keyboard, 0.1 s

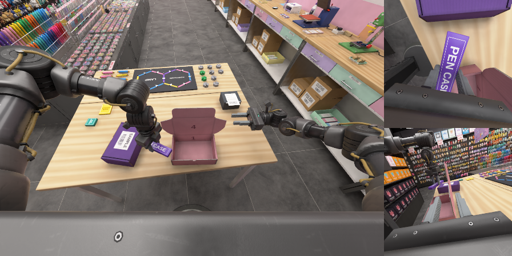R 210 515 427, -100 0 -3, -3 0 100, 36. L -176 562 308, -1 100 -1, 43 1 90, 39. Base. Head 0 54. Camera 714, 0 81 59, 100 0 0

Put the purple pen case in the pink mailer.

L> d26 w1 q4 x5
